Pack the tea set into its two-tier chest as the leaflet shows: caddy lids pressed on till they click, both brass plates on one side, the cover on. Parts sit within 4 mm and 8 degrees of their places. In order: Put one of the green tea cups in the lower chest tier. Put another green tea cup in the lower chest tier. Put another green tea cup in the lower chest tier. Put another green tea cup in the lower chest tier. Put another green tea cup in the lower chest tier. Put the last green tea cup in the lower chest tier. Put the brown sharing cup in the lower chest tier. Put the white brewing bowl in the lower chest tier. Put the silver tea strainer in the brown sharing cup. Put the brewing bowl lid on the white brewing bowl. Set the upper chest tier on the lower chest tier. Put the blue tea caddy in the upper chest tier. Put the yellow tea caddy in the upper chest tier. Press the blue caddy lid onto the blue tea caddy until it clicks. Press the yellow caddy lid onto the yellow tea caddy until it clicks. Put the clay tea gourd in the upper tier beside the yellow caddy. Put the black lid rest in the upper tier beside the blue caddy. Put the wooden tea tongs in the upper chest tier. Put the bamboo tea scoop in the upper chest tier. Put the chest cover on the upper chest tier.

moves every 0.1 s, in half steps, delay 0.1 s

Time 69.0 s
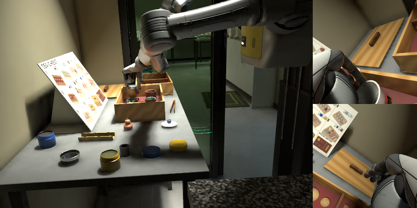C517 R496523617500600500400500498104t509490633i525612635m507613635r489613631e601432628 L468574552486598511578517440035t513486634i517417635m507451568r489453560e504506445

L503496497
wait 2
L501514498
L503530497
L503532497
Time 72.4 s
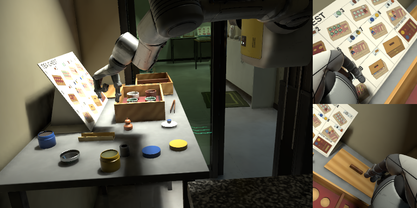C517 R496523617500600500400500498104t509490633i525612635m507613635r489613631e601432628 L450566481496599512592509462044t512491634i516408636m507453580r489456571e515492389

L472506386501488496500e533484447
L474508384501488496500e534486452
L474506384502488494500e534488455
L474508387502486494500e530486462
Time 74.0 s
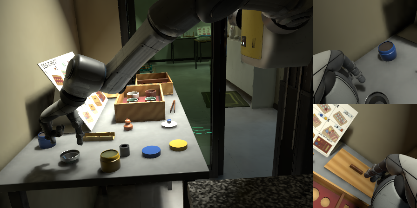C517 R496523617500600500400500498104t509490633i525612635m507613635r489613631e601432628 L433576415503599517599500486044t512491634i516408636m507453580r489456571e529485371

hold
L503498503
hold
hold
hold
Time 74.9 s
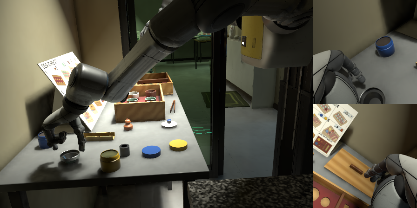C517 R497523617500600500400500498104t509490633i525612635m507613635r489613631e601432628 L433583415502598517599500487044t512491634i516408636m507453580r489456571e529490371

L501524498t501497500i500504500
L503508500t501494500i500508500
L503500500t502491500i500510500
Lt502491500i500504500
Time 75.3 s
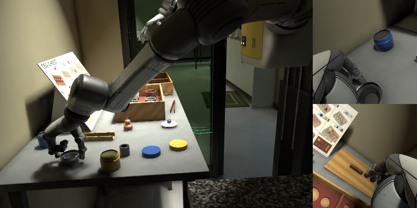C517 R497523617500600500400500498104t509490633i525612635m507613635r489613631e601432628 L433588415502598517599500487036t513486634i516415636m507453580r489456571e529495371

Li500505500
Lt499500500i500505499
Lt499497499i501511498m500500497r500500498
Lt500491499i502515498r500500497
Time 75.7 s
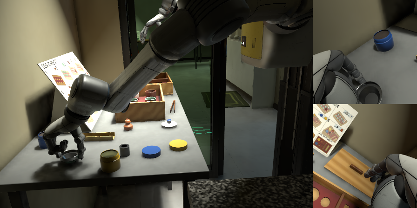C517 R496523617500600500400500498104t509490633i525612635m507613635r489613631e601432628 L433588415502598517599500487034t513485634i516417635m507453580r489456571e529495371

Lt500488499i501511499m500500496r500500497
Lt501485498i501512498m500500497r500500497
L503496500t501485498m500500497r500500497
L503482500t501486498i501513498m500500497r500500497
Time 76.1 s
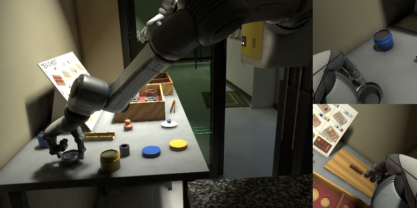C517 R497523617500600500400500498104t509490633i525612635m507613635r489613631e601432628 L433588415502598517599500487033t513485634i516419635m507453575r489456567e529495371

L505462504t500486498m500500497r500500497
L510438516500502500500t500487498m500500497r500499497
L515422532500504500500t500487499m500500497r500499497e504442498
L527424558500508500500t500487499m500500497e500446503
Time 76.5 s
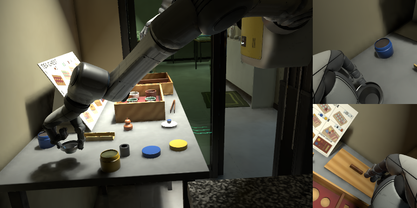C517 R496523617500600500400500498104t509490633i525612635m507613635r489613631e601432628 L435576418502598517599501486033t513484634i516419635m507452571r489455563e530487370

L535440581500510500500t500487499m500499497r500499498
L539458598498510499500t500486498
L543474603500512497500t500486498r499499499
L543484606501512498500t500486498r499499499
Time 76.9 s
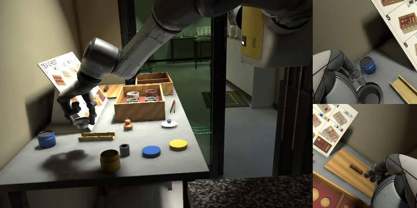C517 R497523617500600500400500498104t509490633i525612635m507613635r489613631e601432628 L441567435503599516598501480033t513485634i516419635m507452568r489455561e530483370

L544488605501512498500t500486498e476508524
L544492605500512500500t500486498e472506529
L544492605500512500500t500486498e468506536
L546494606501512498500t500487499e466510542
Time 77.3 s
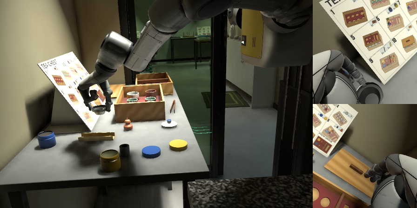C517 R497523617500600500400500498104t509490633i525612635m507613635r489613631e601432629 L451565460505599516596500471033t513484634i516419635m507452568r488454560e524485377

L544494605503512500500t500487499e465514546
L543490603502512501500t500487498e464512551
L545492603500512500500t500486498e463510555
L545494603501512498500t500486498e463510558
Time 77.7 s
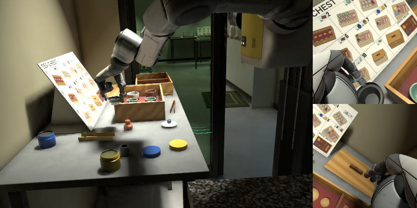C517 R496523617500600500400500498104t509490633i525612635m507613635r489613631e601432628 L461564482506599516593500462033t513485634i516419635m507452568r488454560e517487387

L544494605501512498500t500486498e463512563
L544492605502512501500t500486498e464508572
L545492603502512501500t500486498e467508572
L544492602500512500500t500487499
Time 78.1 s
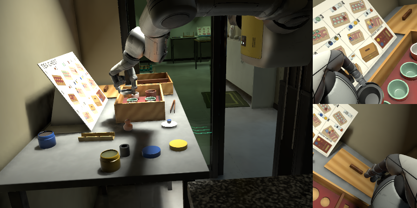C517 R496523617500600500400500498104t509490633i525612635m507613635r489613631e601432628 L469563502507598516590500455033t513484634i516419635m507452568r488454560e511489397

L545494603500512500500t500487499
L543492603502512501500t500486498
L543494603502512501500t500486498e479506588
L545498603500510500500t500486498e484502595
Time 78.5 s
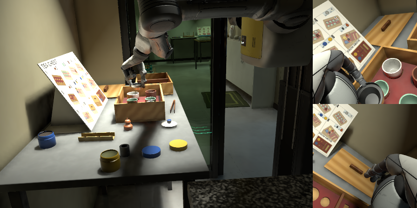C517 R496523617500600500400500498104t509490633i525612635m507613635r489613631e601432628 L479562527509598515585500447033t513485634i516419635m507452568r488454560e504491419

L545502603500510500500t500486498e487508597
L542510601502512501500t500486498e492518594
L539520589503510500500t500486498
L528528562503506500500t500487498
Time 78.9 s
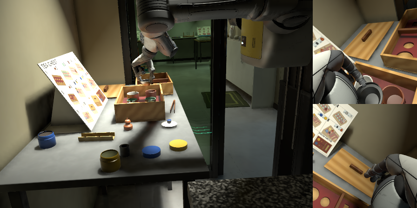C517 R497523617500600500400500498104t509490633i525612635m507613635r489613631e601432628 L487565549511598514580500440033t513484634i516419635m507452568r488454560e502493439

L518532534502504501500t500487498
L508522512t500486499
L503508500t500486499
Lt500486499
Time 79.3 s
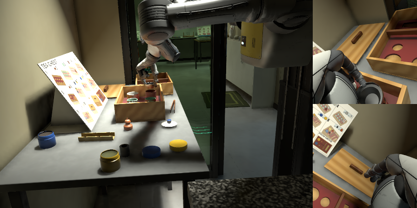C517 R496523617500600500400500498104t509490633i525612635m507613635r489613631e601432628 L489569554510598514579500439033t513485634i516419635m507452568r488454560e503498443

Lt500486498
Lt500486498
L501498498t500486498
Lt500486498
L501498496t500486498
Lt500487498
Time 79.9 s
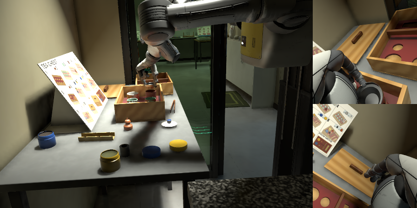C517 R496523617500600500400500498104t509490633i525612635m507613635r489613631e601432628 L489570553510598514579500439033t513484634i516419635m507452568r488454560e503498443

Lt500487498
Lt500486498
Lt500486498
L501506498t500486498
L503524497t500486498
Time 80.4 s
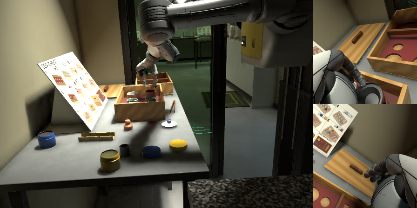C517 R497523617500600500400500498104t509490633i525612635m507613635r489613631e601432628 L489570553510598514579501439033t513485634i516419635m507452568r488454560e503498443

L503534497t499487499
L503530497t499487499
L503516497500500500500t499487498
L503506497t499486498
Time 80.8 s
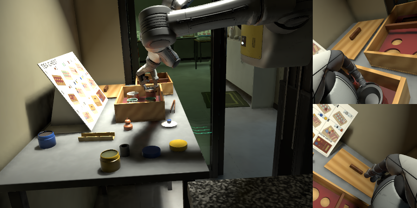C517 R496523617500600500400500498104t509490633i525612635m507613635r489613631e601432628 L489576553510598514579500439033t513485634i516419635m507452568r488454560e503503443

Lt499486498
L501498498t499486498
Lt499486498
Lt500493499i501507499
L501500498t500500501i500500501
Lt500501500i500499500e499492507
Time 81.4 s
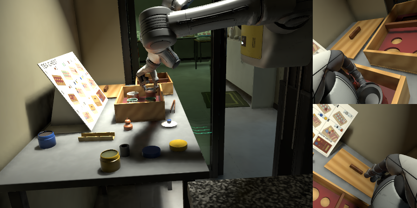C517 R496523617500600500400500498104t509490633i525612635m507613635r489613631e601432628 L489576553511598514579500439034t513485634i516419635m507452568r488454560e503504443

hold
Lt500500499i500499499
Lt500501500i500499500
L503484497t499505500i500495500m500500501r500500501
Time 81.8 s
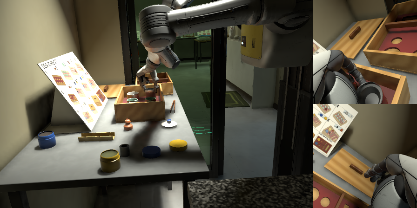C517 R496523617500600500400500498104t509490633i525612635m507613635r489613631e601432628 L489577553511598514579500439037t512487634i516416635m507452568r488454560e503503444

L503460497t499504500i500494500m500501506r500502505
L505442488500502500500t500502500r501503507
L509438471501508498500t500499500m500500506r501503507
L515446444503514497500t501496500i500505500m500500507r501501507
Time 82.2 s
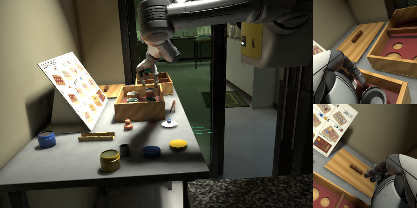C517 R497523617500600500400500498104t509490633i525612635m507613635r489613631e601432628 L490567550511598514578500437042t512490634i516411635m507452574r489457567e502496440

L521460415504522495500t501493500i500509500r500500505e501456408
L525472395504526495500t502490500i500512500e511460390
L528482386505528494500t501490500i500511500e519458387
L528490386504528493500t501492500i500505500e526456390
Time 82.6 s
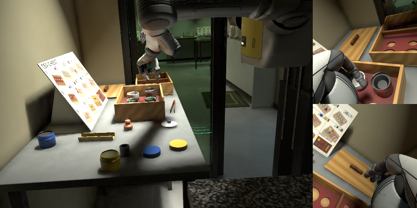C517 R496523617500600500400500498104t509490633i525612635m507613635r489613631e601432628 L494561534515598515568501427029t513482634i516421635m507453580r489457571e503490424

L528490386504530493500t501493500i500504500
L528492386502530491500t499502500i500503500
L528488386502530491500t500498500i501508499m500500499r500500498
L524492402502526491500t500499500i500501500m500500501r500500499
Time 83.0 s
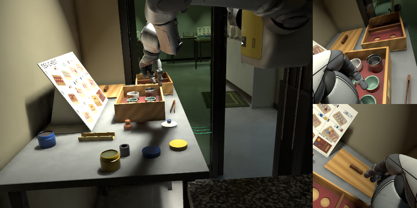C517 R496523617500600500400500498104t509490633i525612635m507613635r489613631e601432628 L500559507523596513549500413021t514477634i517428635m507453579r489457571e513476397

L518494431502518494500t501495500r500500501e526416485
L514496451501512496500t500497500i499500500m500500501r500500501
L513498458498510496500t500494499i500506499m500500498r500500498
L510498458498510496500t500499500i500499500m499500500r500500499e512420535
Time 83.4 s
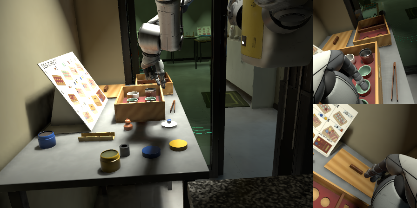C517 R496523617500600500400500498104t509490633i525612635m507613635r489613631e601432628 L503558495527595512539501408015t515472634i516429635m507453580r489457571e518461394

L510498455500510497500r500500501e514446515
L517508438500516497500m500500501r500500502e521528449
L527524420500522494500r500500501e531590397
L526550419500522494500e525602413
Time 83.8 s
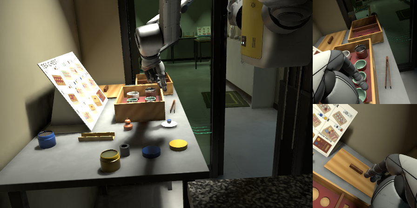C517 R497523618500600500400500498104t509490633i525612635m507613635r489613631e601432628 L506560482531595510529500404016t515472634i517427635m507453580r489457572e523463385

L517572438501516496500e508586457
L511576469500510497500e495568485
L506562490e490550499
L504534498e492528503
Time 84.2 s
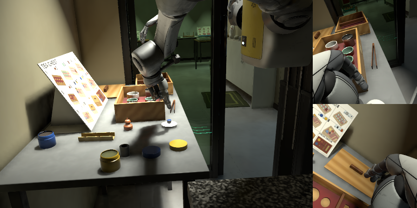C517 R496523617500600500400500498104t509490633i525612635m507613635r489613631e601432628 L508573474533594508521501402016t515472634i517427635m507453580r489457572e524475379

L503512497e495508506
L503500497e499500502
Le499502502
hold
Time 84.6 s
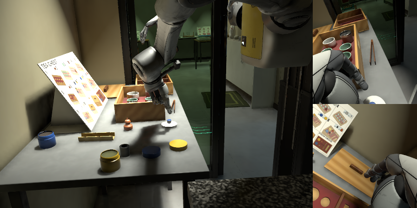C517 R497523617500600500400500498104t509490633i525612635m507613635r489613631e601432628 L508576474533594507521500402016t515472634i517427635m507453580r489457572e523478379

L501502498
L501522498
L501546498
L501552498
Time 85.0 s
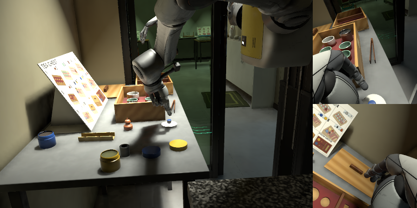C517 R497523617500600500400500498104t509490633i525612635m507613635r489613631e601432628 L508581474533594507521500402016t515472634i517427635m507453580r489457572e522482380

L501542498500500500500t500499500i499501500
L503526500t501495500i500504500
L503510500i500505500
Li500505500
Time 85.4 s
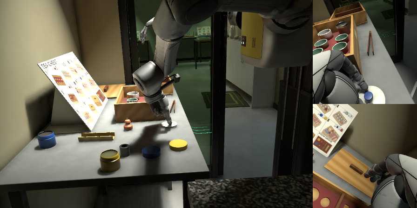C517 R496523617500600500400500498104t509490633i525612635m507613635r489613631e601432628 L508587474534594507521500402011t515469634i517430635m507453580r489457572e521486382

Lt500497500i500505500
Lt500497500i500505500
Lt501497500i501505500
Lt501497500i501506500
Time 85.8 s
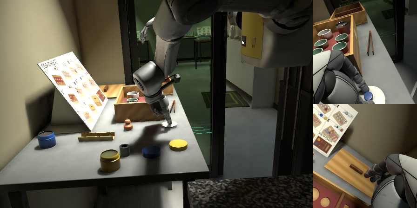C517 R497523617500600500400500498104t509490633i525612635m507613635r489613631e601432628 L508587474533594507521500402006t516466634i517434636m507453580r489457572e521486382

Lt500499500i501504499
Lt500494498i501507497m500500498r500500498
Lt501489497i502510496m500500496r500500497
Lt501488496i501510496r500500497
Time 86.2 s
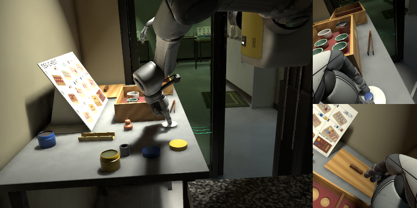C517 R497523617500600500400500498104t509490633i525612635m507613635r489613631e601432628 L508587474533594507521500402005t516466634i517436635m507453579r489457571e521486381

Lt501489497i501511497m500500497r500500497
Lt501489497m500500497r500500497
Lt500493498i501507498m500500497r500500497e511536481
Lt501496499i501504499m500500497r500500497e526560464
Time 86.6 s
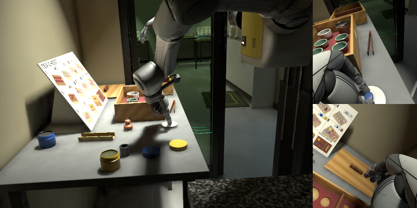C517 R496523617500600500400500498104t509490633i525612635m507613635r489613631e601432628 L508587474534594507521500402004t516465634i517437636m507452574r489457566e521488380

Lm500500497r500499497e530574465
Le532572467
Lr500498499e532574472
Le532576478
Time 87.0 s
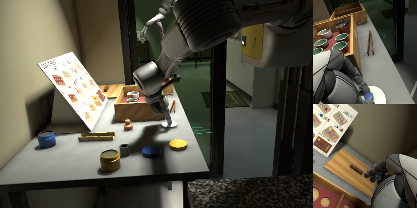C517 R497523617500600500400500498104t509490633i525612635m507613635r489613631e601432628 L508587474533594507521500402005t516465634i517436636m507452572r489456563e526499374

Lt501494499i501506498e533576484
L503490500t501495499i500505498r500500501e525556490
L503472500m500500501e512516492
L500446503i500504499
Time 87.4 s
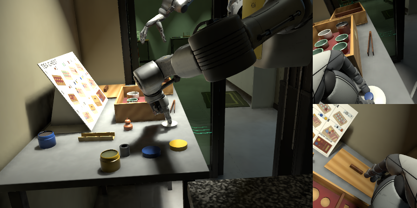C517 R497523617500600500400500498104t509490633i525612635m507613635r489613631e601432628 L508586474533594507521500402005t516466634i517436635m507452571r489455564e533514371

L496418510500496500500
L489406522500492500500
L479412543500486500500i501506498
L468434565501480498500t501493498i501507498m500500499r500500499
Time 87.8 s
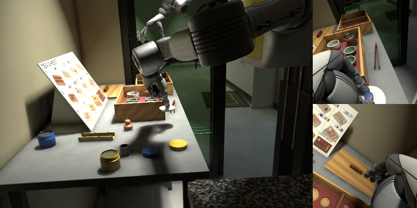C517 R497523617500600500400500498104t509490633i525612635m507613635r489613631e601432628 L505567479533594509527500404005t516465634i517436636m507452572r489455564e530505371

L456462584501472498500t501494498i501505498
L451486595500468500500
L450500600502468501500t501493498i501506498
L450506600502466501500i501508498m500500499r500500499
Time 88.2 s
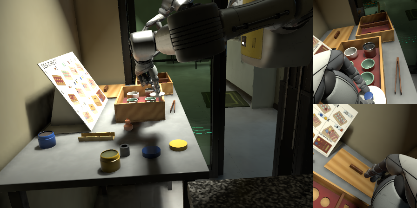C517 R496523617500600500400500498104t509490633i525612635m507613635r489613631e601432628 L495562498531594515547499412005t516465634i517436635m507452571r489455563e520508385

L450508600502466501500t501491498i501509498m500499498r500499498
L450508600500466503500t501490497i501510497m500499497
L450508600502466504500t502489497i502511496e468542597
L450510600502466504500r500500499e473538601
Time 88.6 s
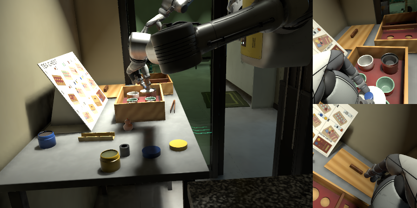C517 R496523617500600500400500498104t509490633i525612635m507613635r489613631e601432628 L484564520527594522567499425005t516465634i517437635m507451569r489454561e512516404

L450510600500466503500
L450510600500466503500
L449512599502466504500
L456514587502470504500
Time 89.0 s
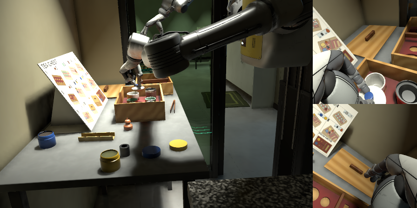C517 R496523617500600500400500498104t509490633i525612635m507613635r489613631e601432628 L474566539522594527581498441005t516465634i517437635m507451568r489454561e509521421

L469516563500476503500
L483514538500484503500
hold
L500502500t502491498i501508498m500500499
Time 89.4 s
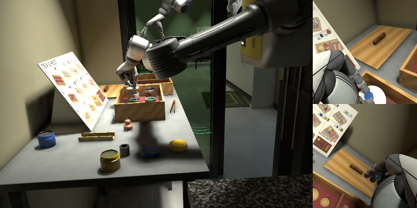C517 R496523617500600500400500498104t509490633i525612635m507613635r489613631e601432628 L468569552517594530588499453005t516465634i517437635m507451568r489454561e509526439

Lt501494499i500505499
Lt501496499i500504499m500501501r500500501
L501506498t501496499m500501503r500501502
L501520496r500501503
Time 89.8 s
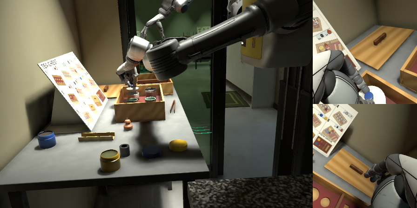C517 R496523617500600500400500498104t509490633i525612635m507613635r489613631e601432628 L467569552516594530588500453005t516465634i517436636m507452568r489454561e509526439

L501528496m499500503
L501526496
L503516497e503506503
Le500500503
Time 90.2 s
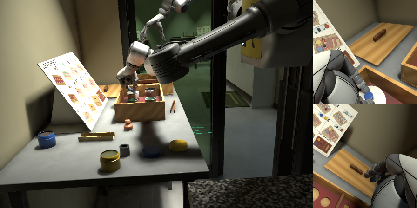C517 R496523617500600500400500498104t509490633i525612635m507613635r489613631e601432628 L467575551516594530588500453005t516465634i517436636m507452572r489455564e510529439

hold
Lt502495499
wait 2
Rr500491501
Rr499460495
Ri501500500r500434467
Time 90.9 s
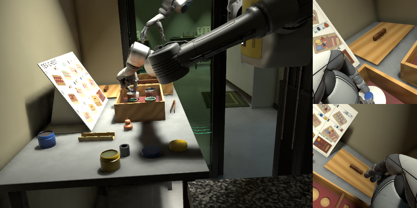C517 R497523617500600500400500498104t509490633i525612635m507613635r489608632e601432628 L467575551516594530588500453005t516465634i517436636m507452572r489455564e510529439

Rr500443446
Rr502472451
Rr501494474
Rr501500490
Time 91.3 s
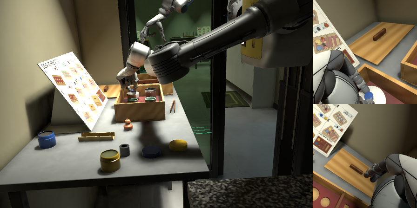C517 R497523617500600500400500498104t509490633i526612635m507613635r489543583e601432628 L467575551516594530588500453005t516465634i517436636m507452572r489455564e510529439

Rr500500494
Rr500501496 L501500498t501497499i501503499
Lt500499500i500501500
Lt500501500i500499500
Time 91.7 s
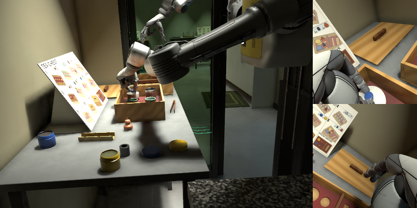C517 R497523617500600500400500498104t509490633i526612635m507613635r489543571e601432628 L467575551516594530588500453005t516465634i517435636m507452572r489455564e510529439

hold
Lt500501500i500498500
Lt500502500
R503496497500496500500t501505501i500496501m500497500 L501490498t499504500i499496500
R501490498500492500500t501509501i500493501m500493500 L501468498t499505500i499495500
R500494500497484500500t502511500i500490500m500490500 L499452486500500503500t500503500m500500502r500501502
